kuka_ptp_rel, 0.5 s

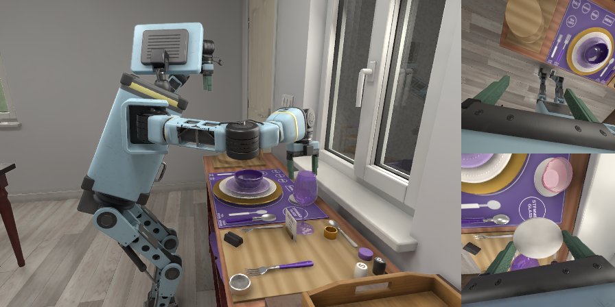R joints 111 47 -80 79 -102 99 -63, 588 -368 173, 1 -14 -99, 100 6 0, 93. L joints 159 50 -86 107 131 -115 68, 355 246 470, 0 0 -100, 0 -100 0, 110. Torso joints 414. Base. Camera 79 -1151 524, 27 92 -29, 96 -28 -1

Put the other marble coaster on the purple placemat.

R: PTP_REL {A1 -7.94, A2 -0.35, A3 -4.34, A4 1.39, A5 -3.25, A6 -10.20, A7 5.76}
R: GRIP(82.4)
